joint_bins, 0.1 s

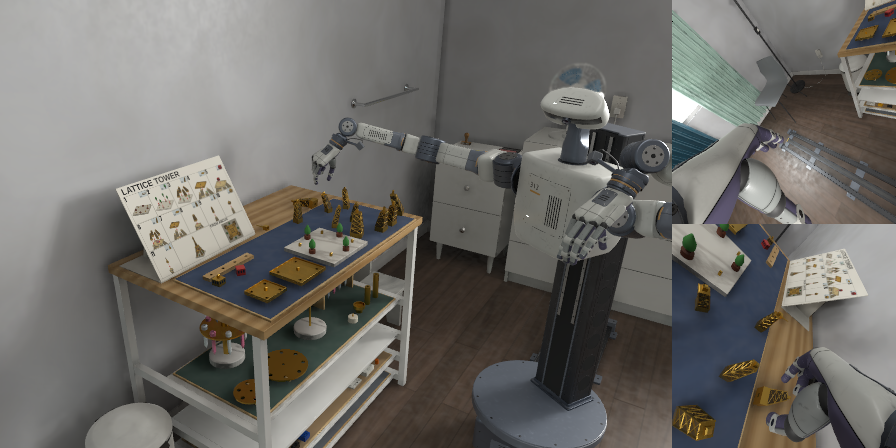R joints 77 80 -57 47 92 -71 -53, 495 -761 122, 1 -24 -97, 98 22 -4, 29, tips 15 17 125, 15 77 126, 6 44 74, -10 40 66, -21 39 60. L joints 16 107 21 120 103 -81 36, 405 363 299, 0 0 -100, -100 0 0, 96, tips 15 12 123, 21 -106 124, 4 -106 125, -13 -107 122, -28 -104 102. Torso joints 559. Base. Camera 1344 1071 806, -41 -82 -40, -90 44 1

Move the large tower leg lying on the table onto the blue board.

126 127 129 126 130 133 115 76 128 128 128 128 128 128 128 128 128 128 128 128 128 128 128 128 128 128 128 128 128 128 255 128 128 128 128 128 128 128 128 128 128 128 128 128 128 128 128 128 128 128
